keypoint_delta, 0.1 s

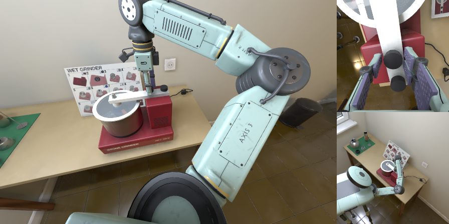R -79 275 398, 1 100 0, -4 0 100, 41. Base. Head 8 47. Camera 1347, 0 73 68, 100 0 0

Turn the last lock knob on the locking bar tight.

R498501501505500501494500500 B500500500 E501500
